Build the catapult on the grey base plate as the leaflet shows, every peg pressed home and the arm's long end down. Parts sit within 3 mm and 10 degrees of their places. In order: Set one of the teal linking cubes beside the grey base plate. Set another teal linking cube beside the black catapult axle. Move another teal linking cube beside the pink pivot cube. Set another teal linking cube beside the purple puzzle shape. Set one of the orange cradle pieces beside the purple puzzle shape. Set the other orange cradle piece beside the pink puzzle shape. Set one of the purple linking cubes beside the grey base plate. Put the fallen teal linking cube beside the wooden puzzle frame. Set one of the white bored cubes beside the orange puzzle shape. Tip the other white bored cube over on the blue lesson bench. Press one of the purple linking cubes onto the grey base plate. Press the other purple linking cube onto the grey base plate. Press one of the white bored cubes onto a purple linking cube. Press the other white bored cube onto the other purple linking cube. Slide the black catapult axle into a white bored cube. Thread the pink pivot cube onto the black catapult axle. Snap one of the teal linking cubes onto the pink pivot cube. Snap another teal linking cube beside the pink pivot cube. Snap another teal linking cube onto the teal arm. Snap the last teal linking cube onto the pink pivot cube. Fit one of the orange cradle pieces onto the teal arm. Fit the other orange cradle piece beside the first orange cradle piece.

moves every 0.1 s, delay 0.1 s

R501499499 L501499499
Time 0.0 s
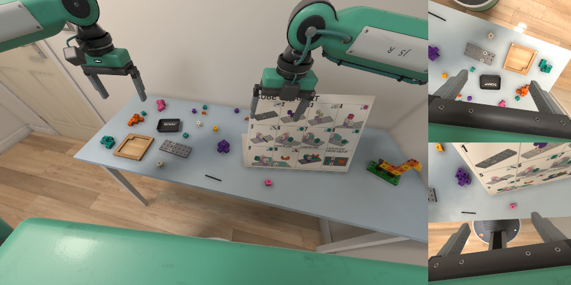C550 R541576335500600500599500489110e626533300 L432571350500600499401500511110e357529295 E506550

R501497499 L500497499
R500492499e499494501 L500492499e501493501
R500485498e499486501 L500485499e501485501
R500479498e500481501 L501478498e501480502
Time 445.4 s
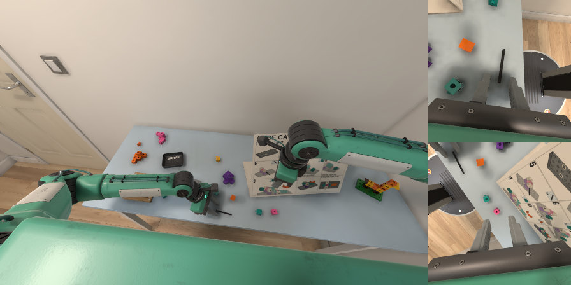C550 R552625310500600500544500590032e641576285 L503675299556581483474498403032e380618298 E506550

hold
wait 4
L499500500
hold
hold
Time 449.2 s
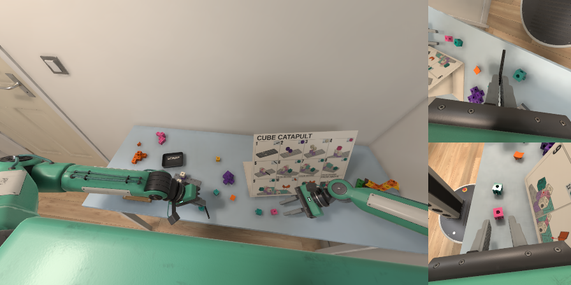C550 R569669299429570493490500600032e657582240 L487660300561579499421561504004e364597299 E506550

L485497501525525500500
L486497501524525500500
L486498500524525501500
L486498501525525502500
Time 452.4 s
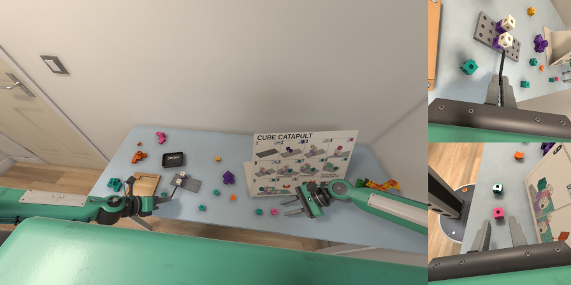C550 R570669299429571493490500599032e657582240 L452667308565565539575438477004e343574275 E506550

hold
R492507498499500499500
R485515496e495511512
R484516496e495511512
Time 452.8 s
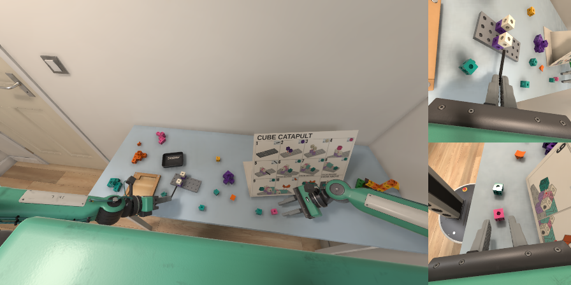C550 R567671299430571492490501599032e657583241 L452667309565565539575438477004e343574275 E506550

R487513498500501499500
R492507498
R497502498
hold
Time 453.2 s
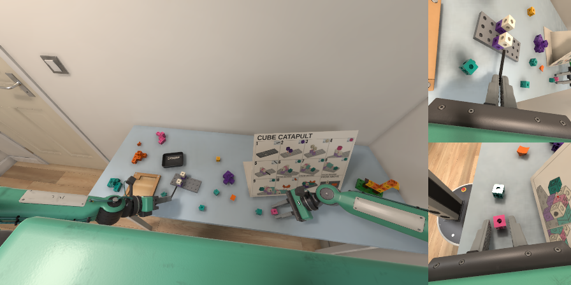C550 R563676298431572493491501600032e655587245 L452667308565565539575438477004e343574275 E506550

hold
hold
R500499500500500500468
hold
hold
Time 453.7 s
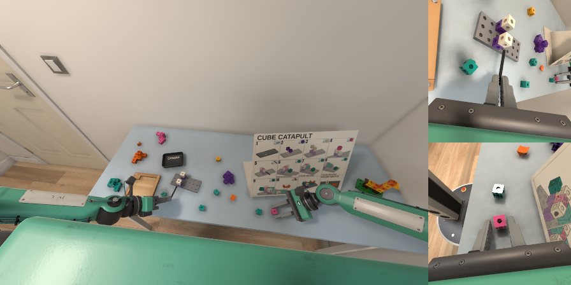C550 R563676298431572493491501600019e655587245 L452667309565565539575438477004e343574275 E506550

hold
R500493499
R500481499
R500479499497503500500
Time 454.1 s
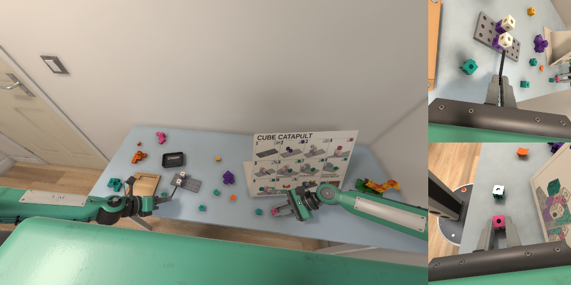C550 R563674298431572493491501600019e655587245 L452667309565565539575438477004e343574275 E506550

R500489499491509499500
R500497499487512499500
R500499499486513499500
R500500499487513499500
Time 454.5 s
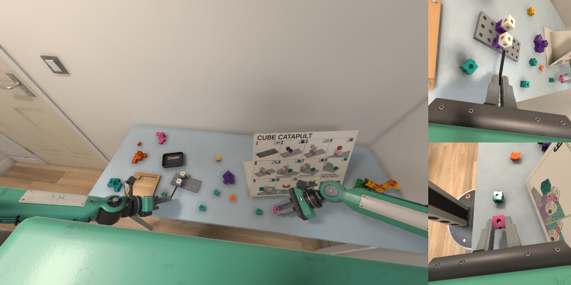C550 R563670298431572492502513599019e656584244 L452667309565565539575438477004e343574275 E506550

R500500499487513499500
R500500499486513499500
R500499499486513498500
R500499499487513498500
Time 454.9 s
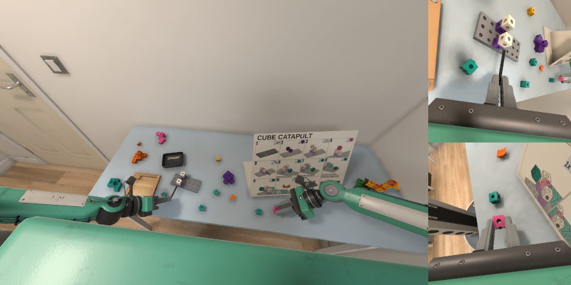C550 R563670298430571491524535591019e656584244 L452667309565565539575438477004e343574275 E506550

R500499499487513498500
R500500499487513499500
R500500499487513499500
R500500499487513499500e500497504
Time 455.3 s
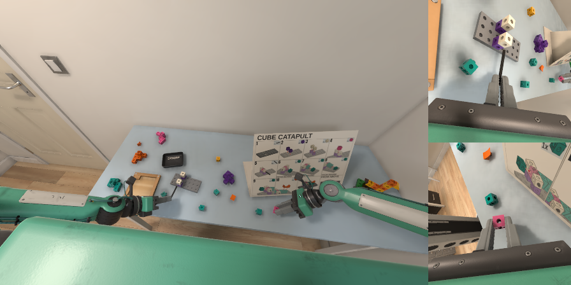C550 R563670298430571491542551575019e656584245 L452667309565565539575438477004e343574275 E506550

R500499500487513498500
R500499500487513498500
R499500499487513498500
R500499499487513499500
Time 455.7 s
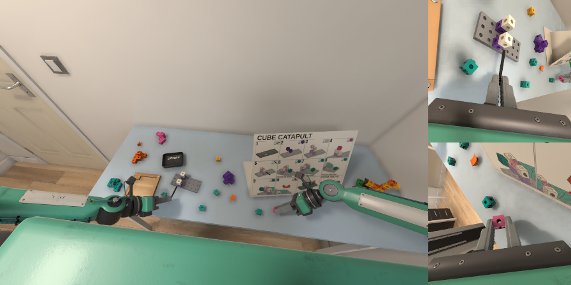C550 R563670298431571491557562554019e656583246 L452667309565565539575438477004e343574275 E506550

R500499499487512499500
R500500499487512498500
R499500499487513498500
R500499499488513498500
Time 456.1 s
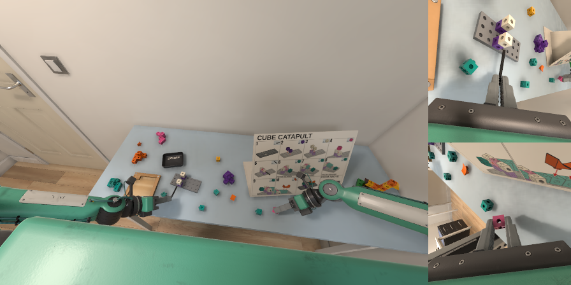C550 R563671298431571490567569528019e656583246 L452667309565565539575438477004e343574275 E506550

R500499499488512499500
R500500499487512499500
R500500499487512498500
R500499500487513498500
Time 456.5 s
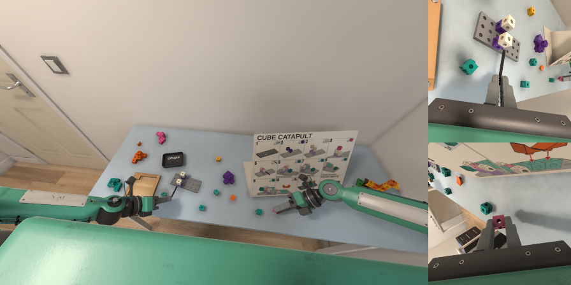C550 R563671298430571490571570505019e656583247 L452667309565565539575438477004e343574275 E506550

R500499500488513498500
R500500499488512498500
R500500499487512499500
R499499499487512499500
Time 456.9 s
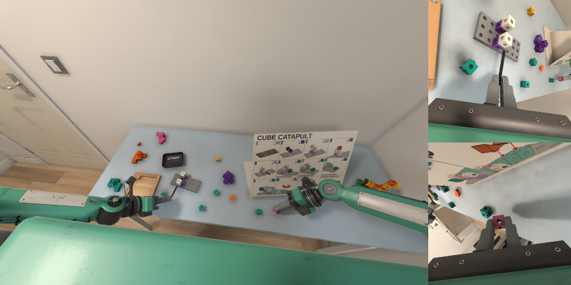C550 R563671298431571489571565474019e656582247 L452667309565565539575438477004e343574275 E506550

R500499499488512498500
R500500499488512498500e500497504
R500500499487512498500
R500499500487512498500
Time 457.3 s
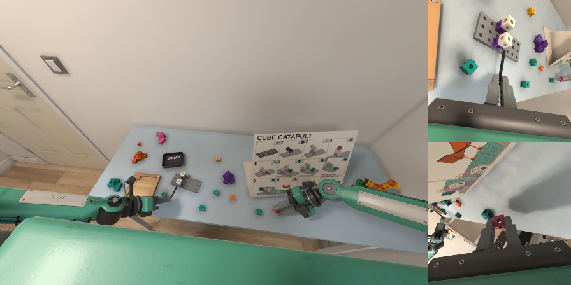C550 R563671298430571489565556449019e656582248 L452667309565565539575438477004e343574275 E506550

R500499499488512498500
R500499499488512498500
R500500499488512498500
R500500499488512498500
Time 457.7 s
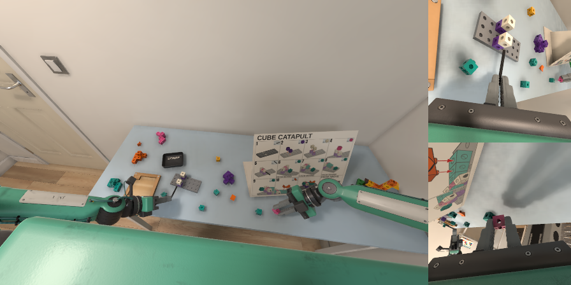C550 R563671298430571488556542429019e656581249 L452667309565565539575438477004e343574275 E506550

R500500499488512498500
R500499500488512498500
R500499500488512498500
R500500499488512498500
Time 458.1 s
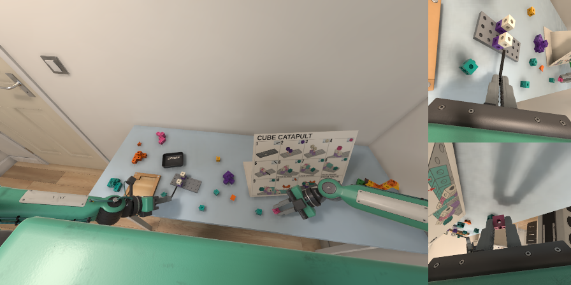C550 R563671298430571488542526413019e656581249 L452667309565565539575438477004e343574275 E506550

R499500499488512498500
R500499499488512498500
R500499499488511498500
R500504499491509499500
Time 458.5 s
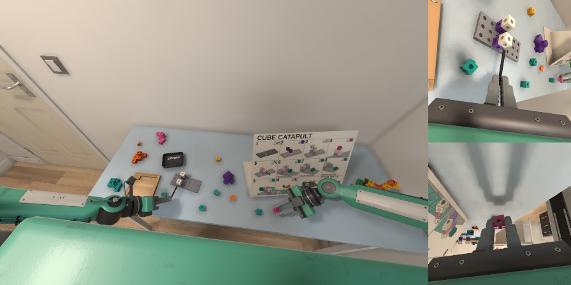C550 R563671298430571487525508404019e656581250 L452667309565565539575438477004e343574275 E506550

R500512499495505499500e497504508
R500512499498502499500
R500505500
R500501499500500500500
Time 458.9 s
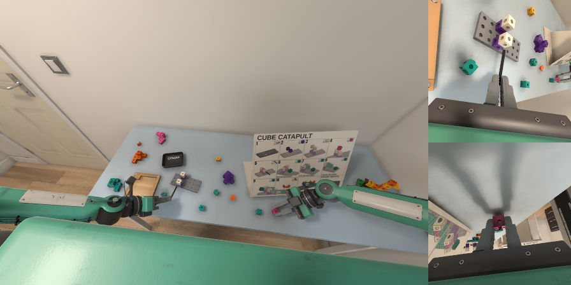C550 R563675298431571487519500402019e655582252 L452667308565565539575438477004e343574275 E506550

hold
hold
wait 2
R499501499
R499503499
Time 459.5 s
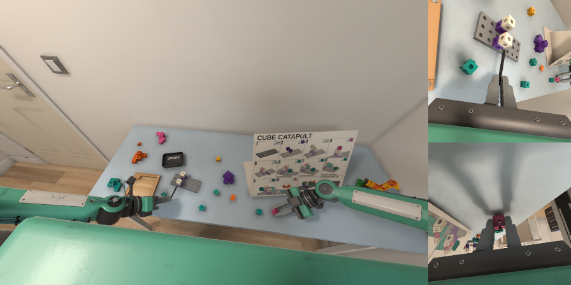C550 R563675298431571487519500402019e655582252 L452667308565565539575438477004e343574275 E506550

R500503499
R501503500
R500503500
R500499499
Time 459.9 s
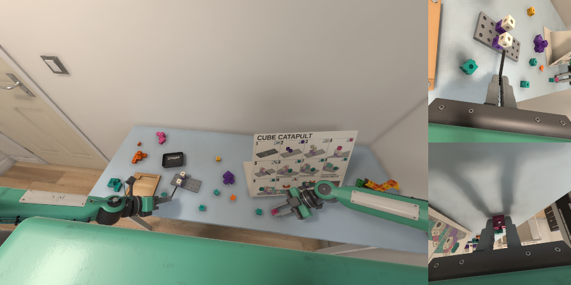C550 R563676298430570487519500402019e655583253 L452667309565565539575438477004e343574275 E506550

hold
hold
hold
hold
hold
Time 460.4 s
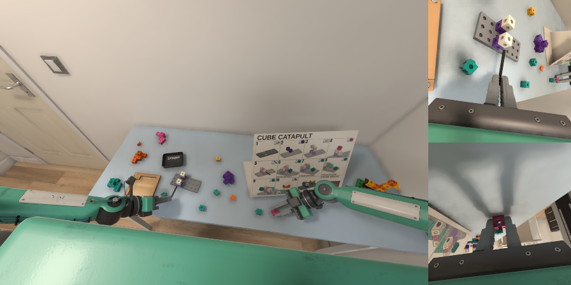C550 R563676298431571487519500402019e655583252 L452667309565565539575438477004e343574275 E506550

R500500500500500500513
hold
hold
hold
R503494500
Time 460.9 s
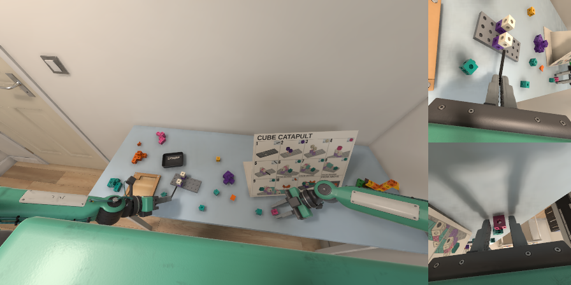C550 R563676298431571487519500402032e655583252 L452667308565565539575438477004e343574275 E506550

R508484501
R508472500501500495500
R503462498502500486500
R497463497504499477500
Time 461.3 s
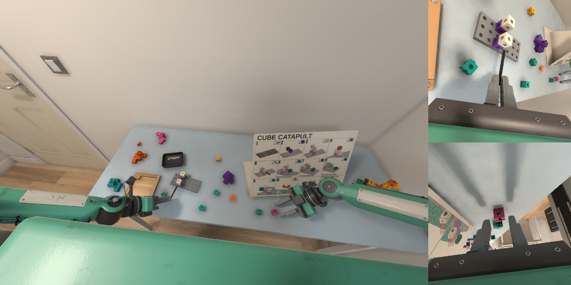C550 R565672298431571487519500402032e656579249 L452667308565565539575438477004e343574275 E506550

R495473498505499470500
R496487499506500468500
R498500500506501469500
R499509500506501473500
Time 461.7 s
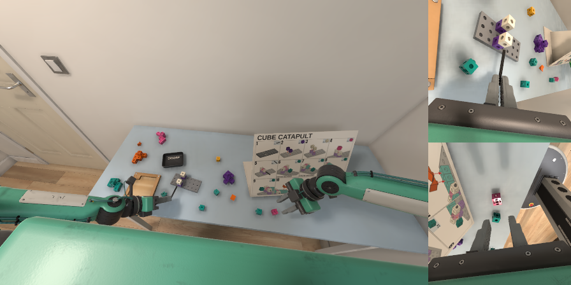C550 R564658298468594493520500402032e656573256 L452667309565565539575438477004e344574275 E506550

R499516500504500480500e480513541
R499516499503500487500e484513528
R500509499e492506513
Re498501503
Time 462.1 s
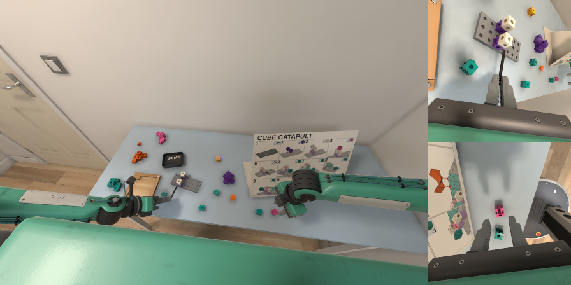C550 R564663298497600499519500402032e648579272 L452667308565565539575438477004e344574275 E506550

R500499499500500500500
hold
hold
hold
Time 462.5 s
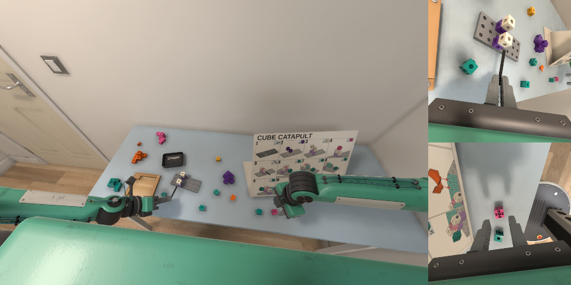C550 R563664298500600500519500402032e648579273 L452667308565565539575438477004e343574275 E506550

R501511500
R501522500499501499500
R500524499
R500519499
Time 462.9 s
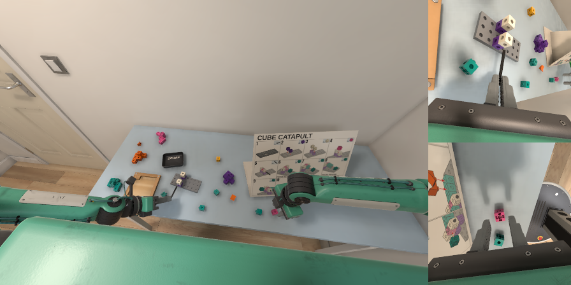C550 R564668298500600500519500402032e647582274 L452667308565565539575438477004e344574275 E506550

R500510499
hold
hold
hold
